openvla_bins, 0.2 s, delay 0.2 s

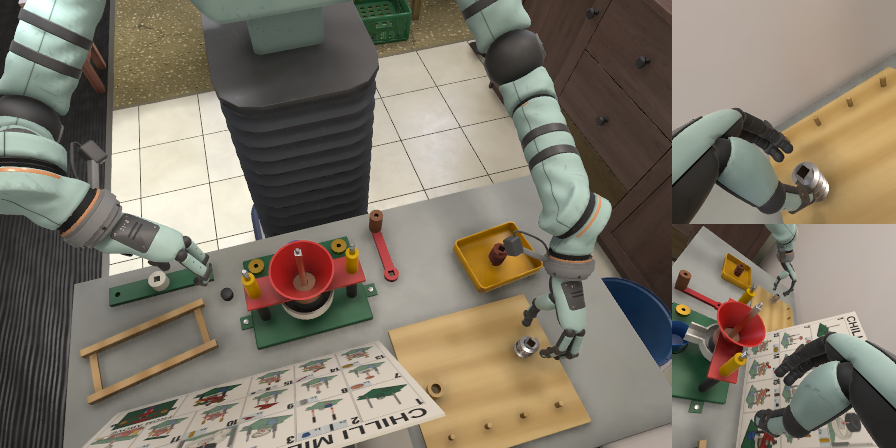R -197 57 539, 3 53 85, 97 20 -16, 38, tips 13 14 105, 18 65 106, 4 65 105. L 315 175 660, -21 64 74, -34 -75 56, 38, tips 13 -14 105, 18 -65 106, 4 -65 105. Base. Camera 734, -3 -53 -85

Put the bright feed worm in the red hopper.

128 128 128 128 128 128 121 128 128 128 128 128 128 128 128 128 127 134 135 128 127 127 123 128 128 128 128 128 128 128 128 128 128 128 128
